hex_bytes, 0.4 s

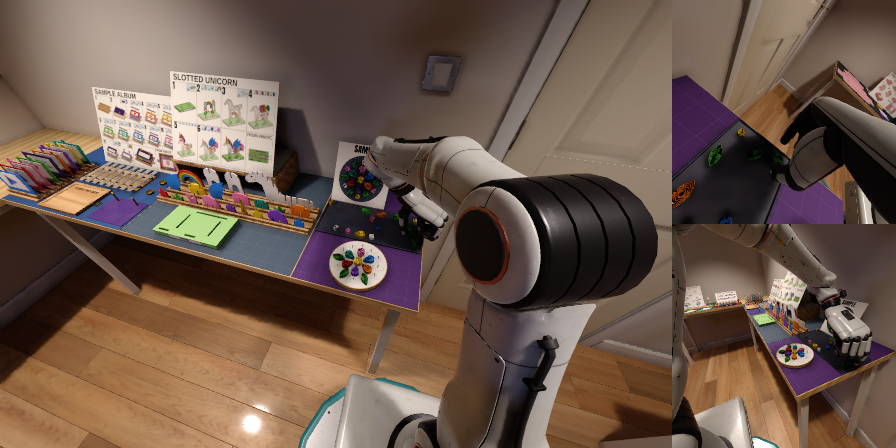R 250 563 515, 0 100 1, 99 1 -17, 25, tips 21 34 177, 22 99 178, 9 62 105, -14 57 94, -30 56 84. Camera 611, 0 71 70, 100 0 0

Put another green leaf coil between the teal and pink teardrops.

7FA80D80F7FE7FB747D257FE8188007FA7F0800800800800800800800800800800
